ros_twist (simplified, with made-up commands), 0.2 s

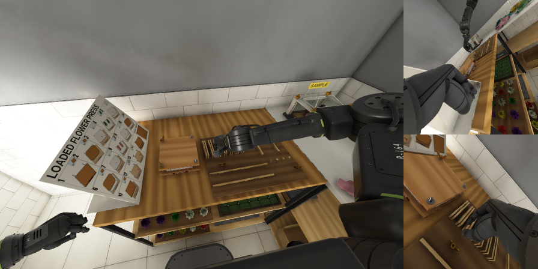R 476 -146 915, 0 1 -100, 98 20 0, 5, tips 13 27 104, 13 52 105, 5 37 63, -8 34 56, -18 33 50. L 266 319 907, 20 -34 -92, -46 80 -39, 0, tips 17 -37 68, 15 -40 104, 5 -37 63, -9 -34 56, -19 -33 51. Base. Head -10 46. Camera 131 -13 1397, 69 -12 -72, -17 -99 0

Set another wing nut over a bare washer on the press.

right_twist: {linear: {x: -0.054, y: -0.095, z: -0.096}, angular: {x: 0.00, y: 0.00, z: -0.68}}
right_gripper: {position: 0.005}
right_thumb: {thumb_x: 0.000, thumb_y: 0.000, thumb_z: 0.000}
right_index: {index_x: 0.000, index_y: 0.000, index_z: 0.000}
right_middle: {middle_x: 0.000, middle_y: 0.000, middle_z: 0.000}
right_ring: {ring_x: 0.000, ring_y: 0.000, ring_z: 0.000}
right_little: {little_x: 0.000, little_y: 0.000, little_z: 0.000}
left_twist: {linear: {x: 0.000, y: 0.000, z: 0.000}, angular: {x: 0.00, y: 0.00, z: 0.00}}
left_gripper: {position: 0.001}
left_thumb: {thumb_x: 0.000, thumb_y: 0.000, thumb_z: 0.000}
left_index: {index_x: 0.000, index_y: 0.000, index_z: 0.000}
left_middle: {middle_x: 0.000, middle_y: 0.000, middle_z: 0.000}
left_ring: {ring_x: 0.000, ring_y: 0.000, ring_z: 0.000}
left_little: {little_x: 0.000, little_y: 0.000, little_z: 0.000}
cmd_vel: {linear: {x: 0.000, y: 0.000}, angular: {z: 0.00}}
head: {pan: 0.00, tilt: 0.00}
